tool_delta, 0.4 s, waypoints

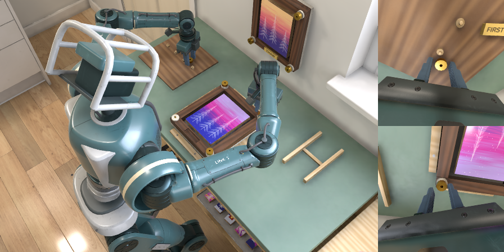R 185 1177 915, -1 100 1, -86 -1 51, 32. L -83 1238 1255, 0 100 -1, 53 1 85, 37. Base. Camera 1261, -6 81 59, 100 7 0

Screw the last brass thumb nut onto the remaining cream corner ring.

R500500500 L500500500500500500478 B500500500
